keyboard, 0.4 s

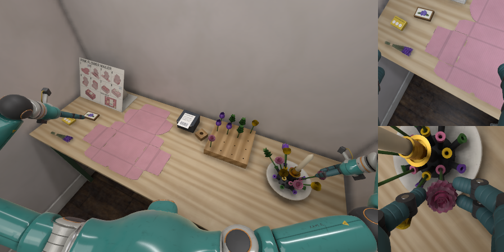R 572 724 326, -37 91 19, 89 28 36, 31, tips 0 -25 145, 12 21 146, -12 25 146. L -539 512 502, -18 77 62, 97 23 -1, 126, tips 0 75 145, 12 -74 147, -12 -74 147. Base. Camera 898, -1 76 64, 100 2 0

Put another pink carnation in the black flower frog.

R> d1 r5 s1 z7 thumb 0 -7 1 index 0 5 0 middle 0 6 0
